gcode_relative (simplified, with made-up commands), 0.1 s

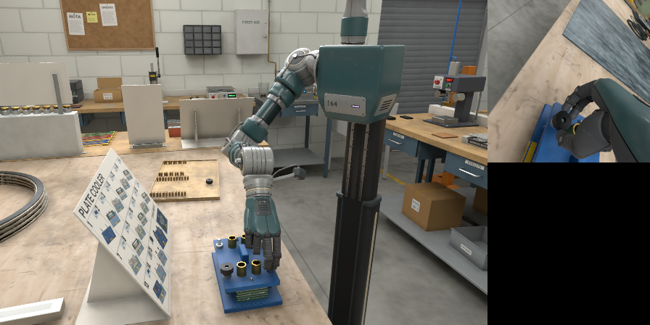R 529 93 90, 1 -1 -100, 62 78 0, 26, tips 15 30 123, 24 72 125, 6 68 125, -9 40 62, -21 39 56. Base. Camera 1042 530 545, -67 -67 -32, -71 71 0

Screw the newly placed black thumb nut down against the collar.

G91 G1 X0.3 Y-0.3 Z0.2 A0.1 B-0.1 C10.9 S24.4
